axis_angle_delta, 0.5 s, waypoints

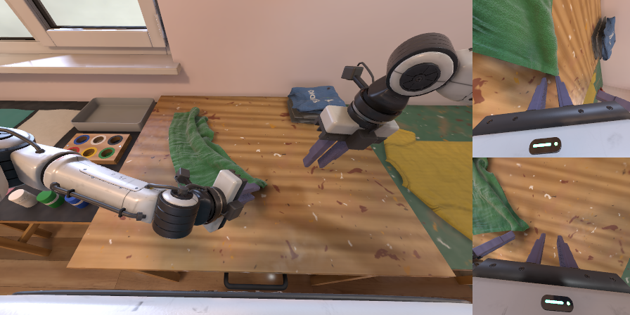R 424 -201 951, 14 14 -98, 6 -99 -13, 31. L 381 -40 863, 51 -53 -68, 53 -43 73, 23. Base. Camera 146 1 1303, 63 1 -77, 1 -100 0

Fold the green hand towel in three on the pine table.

right position: 0.2 3.0 -1.4; rotation: 0.13 0.30 -0.95 32.0
left position: -1.5 6.9 3.4; rotation: 0.04 0.91 0.41 28.2; gripper: 2.7
base: 0.0 0.0 0.0
